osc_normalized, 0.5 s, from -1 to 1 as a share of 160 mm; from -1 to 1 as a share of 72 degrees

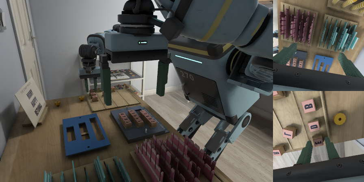R 553 -318 35, -1 0 -100, 100 -6 -1, 34. L 596 294 255, 0 1 -100, 100 -5 0, 110. Base. Camera 752 587 398, -44 -82 -38, -89 46 3

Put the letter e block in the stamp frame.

[0.001, 0.001, -0.051, 0.000, 0.000, 0.000, 0.38, 0.000, 0.000, 0.000, 0.000, 0.000, 0.000, -1.00, 0.000, 0.000, 0.000]
